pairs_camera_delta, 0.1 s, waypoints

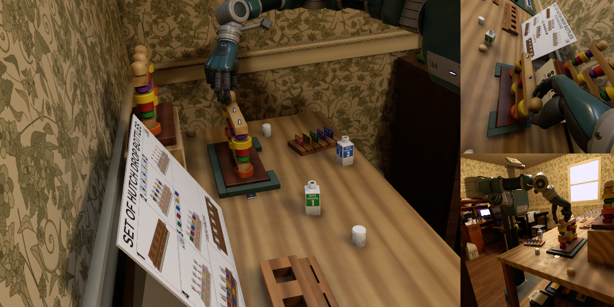R -2 -157 1171, 9 89 45, -37 45 -81, 40, tips 15 20 124, 24 74 125, 6 74 126, -10 40 66, -22 39 59. Base. Camera 572, -10 -89 -45

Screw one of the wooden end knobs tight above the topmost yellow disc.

position x=-1 y=+1 z=-1 rotation rx=-5.0 ry=-45.6 rz=-22.8 grip=-1 thumb thumb_x=+0 thumb_y=+0 thumb_z=+0 index index_x=+0 index_y=+0 index_z=+0 middle middle_x=+0 middle_y=-1 middle_z=+0 ring ring_x=+0 ring_y=+0 ring_z=+0 little little_x=+0 little_y=+0 little_z=-1 | base forward=-1 left=-1 turn_left=+0.0
